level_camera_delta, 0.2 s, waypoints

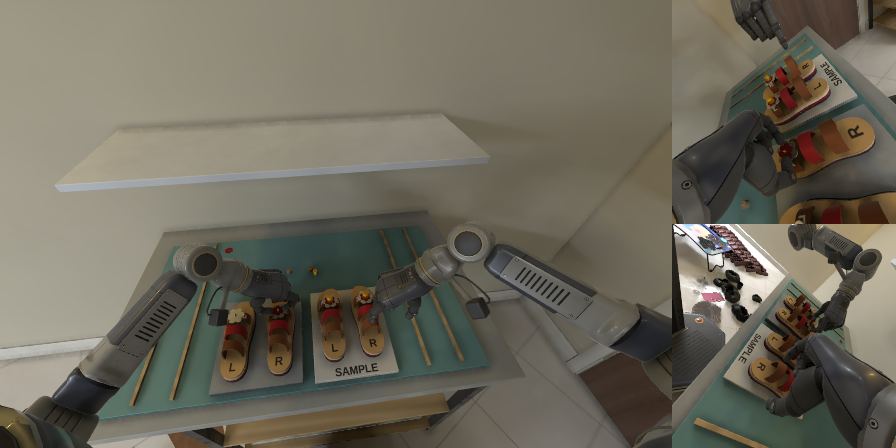R 119 530 277, 0 100 0, -99 0 -12, 43, tips 15 7 125, 15 87 125, 7 43 74, -10 40 66, -22 39 59. L -140 584 322, 0 100 0, -96 0 -28, 11, tips 18 -29 107, 18 -64 108, 6 -45 64, -10 -42 58, -22 -41 52. Base. Camera 669, 0 68 73, 100 0 0

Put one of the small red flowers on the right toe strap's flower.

R500500500500500500499t500499500m500500500r500500500l500500500 L500500500500492500489t501496498i500504498m500500500r500500500l500500500 B500500500
